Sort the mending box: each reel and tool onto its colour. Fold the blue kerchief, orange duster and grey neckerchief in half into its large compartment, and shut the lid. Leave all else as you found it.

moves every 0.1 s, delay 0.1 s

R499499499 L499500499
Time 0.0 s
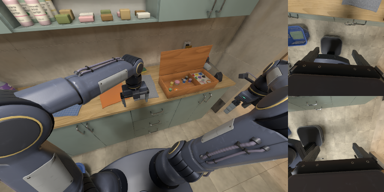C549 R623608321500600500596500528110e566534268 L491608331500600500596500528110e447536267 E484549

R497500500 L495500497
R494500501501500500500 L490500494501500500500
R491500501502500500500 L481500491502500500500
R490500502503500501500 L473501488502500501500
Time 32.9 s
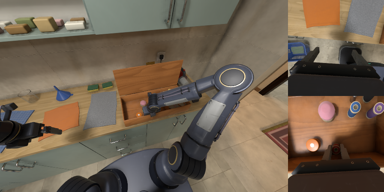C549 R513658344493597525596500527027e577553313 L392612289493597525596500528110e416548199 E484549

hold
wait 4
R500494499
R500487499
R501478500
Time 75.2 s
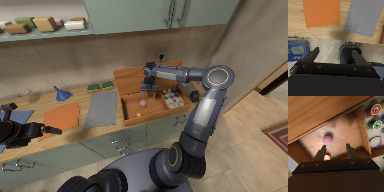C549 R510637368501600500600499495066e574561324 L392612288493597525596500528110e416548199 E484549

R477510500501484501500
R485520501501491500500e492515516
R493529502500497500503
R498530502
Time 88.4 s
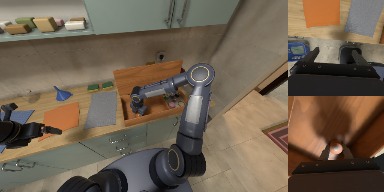C549 R494659342500600500581500441041e561562330 L392612288493597525596500528110e416548199 E484549

R501485500
R501476499
R501469499e507489488
R503464500e510488485
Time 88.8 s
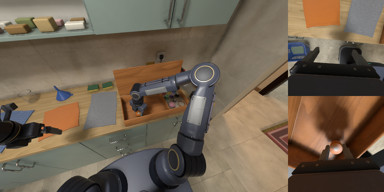C549 R494652342500600500581500441041e562559327 L392612288493597525596500528110e416548199 E484549

R508462502e512487482
R520470504e517487479
R531480507e522489477
R542490510e526491475
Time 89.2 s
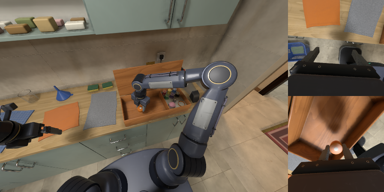C549 R499638344500600500581500441041e568554319 L392612289493597525596500528110e416548199 E484549

R549497512e526492474
R550500512e523492474
R550500511e519493474
R550499512e516494475
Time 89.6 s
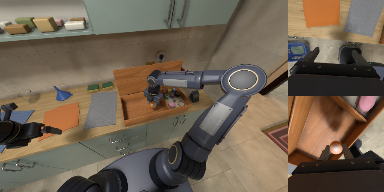C549 R520636349499600500581500441041e578550308 L392612289493597525596500528110e416548199 E484549

R550499512e512495477
R550500513e510495479
R550500512e509497483
R551500512
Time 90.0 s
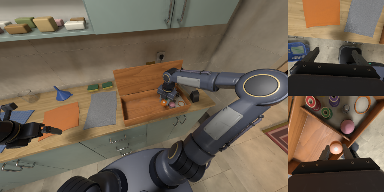C549 R541636355499600500581500441041e584547298 L392612289493597525596500528110e416548199 E484549

R550500512
R549499513
R549499512
R545503510e511506498
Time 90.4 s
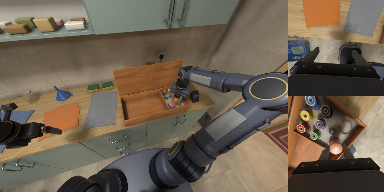C549 R563636360499600500581500441041e587547293 L392612289493597525596500528110e416548199 E484549

R538507509e512509502
R523514506e510509505
R510520502e508509507
R503519500
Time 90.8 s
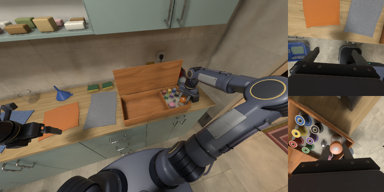C549 R576641364500600500581500441041e591551293 L391612289493597525596500528110e416548199 E484549

R500514499
R499507499
hold
hold
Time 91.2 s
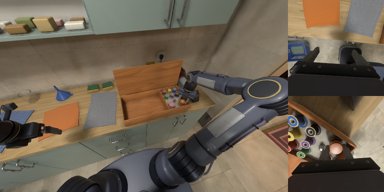C549 R577646364500600500581500441041e593553296 L391612289493597525596500528110e416548199 E484549

R500501499
R500504500
R500506500
R500506500
R500505499
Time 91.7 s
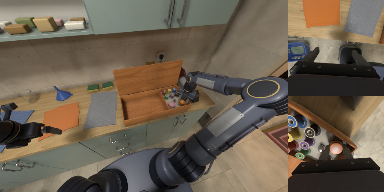C549 R577648364500600500581500441041e594554296 L391612289493597525596500528110e416548199 E484549

R500504499
hold
hold
hold
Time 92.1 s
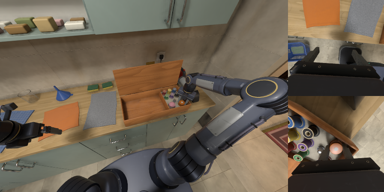C549 R577650364500600500581500441041e594554297 L391612289493597525596500528110e416548199 E484549

R499500499501500500510
R500500499500500500508
hold
hold
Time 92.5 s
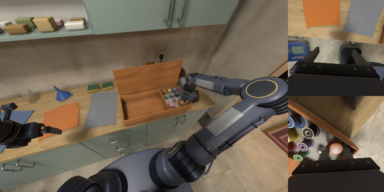C549 R577650364500600500581500441041e594554297 L392612289493597525596500528110e416548199 E484549

hold
hold
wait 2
R500492499 L499500499500502500500
R500484499 L498500500500503500500
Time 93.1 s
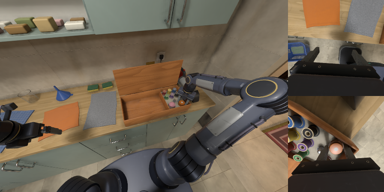C549 R577650364500600500581500441049e594555297 L391612289493597525596500528110e416548199 E484549

R499476499 L497501501499505501500
R499471499 L497502501499506501496
R495470498500496500500 L496502501499508501500
R490476496500492500500 L496501502499510501493
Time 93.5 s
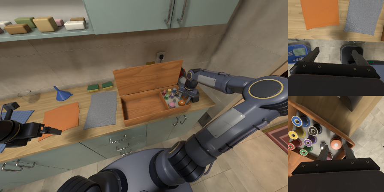C549 R577641364500600500581500441049e591551294 L390613289494597524598501522110e415547200 E484549

R485485495500488500500e497495494 L495502503499511501500
R481493493500484500500e499498497 L494503503498511501500
R479497493500482500500 L494503503498512501497
R479497493500482500503 L494503502498513501494
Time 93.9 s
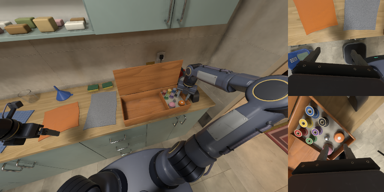C549 R571634362500600500590500456049e589548291 L388614291496597522600502506103e415546204 E484549

R479496493500482500500 L494502503499513501500
R479497492500482500500 L493502503499513502500
R479497493500483500500 L494503503498513502500
R479497493500483501500 L494503502498512501495
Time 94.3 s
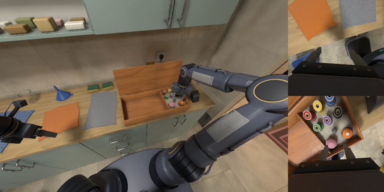C549 R561633359500600500598500482052e588547291 L386615292499598521599504486097e414544208 E484549

R479497493500482501500 L494503503498513501500
R479497492500482500500 L494502503499513501497
R478496492500482500500e501502504 L494502503499513502500
R479496493500483500500e502503505 L493503502498512502497
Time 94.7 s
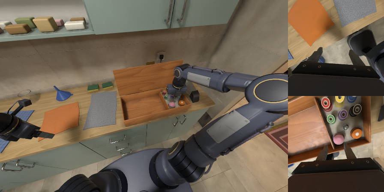C549 R552632356500600500600500509052e587547291 L383617294501598518594505467089e414542214 E484549

R480497493500483500500e501503506 L493503502498513501500
R479497493500482500503 L494503503498513501497
R479497493500482500500 L494502503499513502500
R479497492500482500500 L494502503499513502497
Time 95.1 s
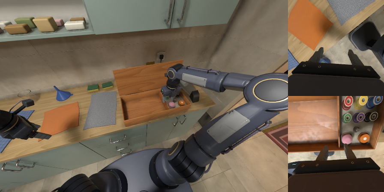C549 R543630354500600500594500534052e587548294 L380618295502599515586505449083e416539222 E484549

R479497492500483501500 L493502502498512501500
R479497492500483501500 L493503503498513501500
R480497493500482500500 L494503503499513501500e515493530
R479496493500482500504 L494503502499513501495e512495527
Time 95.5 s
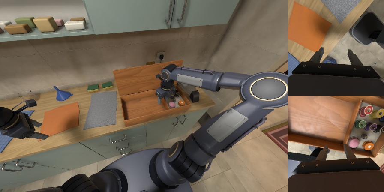C549 R533629351500600500582500558052e587549297 L377619297503599511574505433080e422535233 E484549

R479496493500483500500 L494502502498513502500
R479497493500483500500e499508515 L493503502498513502497
R479497492500482500500e498509516 L494503503498513501500
R479497493500482500500e496508516 L494503503498512501497
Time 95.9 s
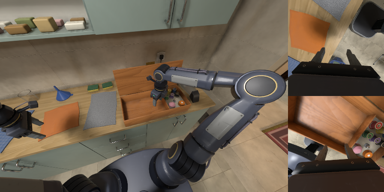C549 R524628348500600500563500577056e586552303 L374621298503600508560505420072e425534243 E484549

R479496493500483500500e495506516 L493502503499512502500
R479497492500483500500 L493502503499513502500
R479497492500482500500 L493502502498513501500
R479497493500482501503 L494503502498513501495
